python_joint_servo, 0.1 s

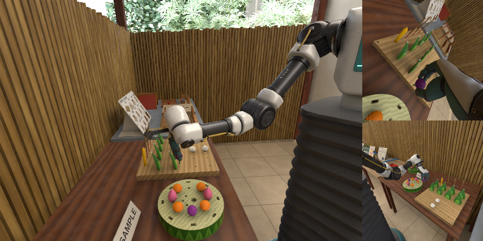R joints 36 10 57 -28 -108 90, 472 -416 113, -19 6 -98, -27 -96 -1, 23, tips 15 27 125, 24 65 125, 6 65 125, -10 43 56, -22 42 51. Torso joints 448. Base. Camera 788 150 493, -48 -81 -33, -85 52 -4
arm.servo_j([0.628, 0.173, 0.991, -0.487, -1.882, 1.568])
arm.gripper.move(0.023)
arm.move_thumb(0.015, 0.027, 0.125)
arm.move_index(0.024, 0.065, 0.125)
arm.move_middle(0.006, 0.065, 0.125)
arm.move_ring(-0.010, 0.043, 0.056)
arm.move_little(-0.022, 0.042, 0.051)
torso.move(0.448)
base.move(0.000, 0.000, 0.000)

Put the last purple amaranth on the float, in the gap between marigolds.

arm.servo_j([0.613, 0.064, 1.014, -0.577, -1.879, 1.558])
arm.gripper.move(0.008)
arm.move_thumb(0.016, 0.039, 0.123)
arm.move_index(0.023, 0.061, 0.124)
arm.move_middle(0.006, 0.059, 0.123)
arm.move_ring(-0.011, 0.043, 0.056)
arm.move_little(-0.021, 0.041, 0.052)
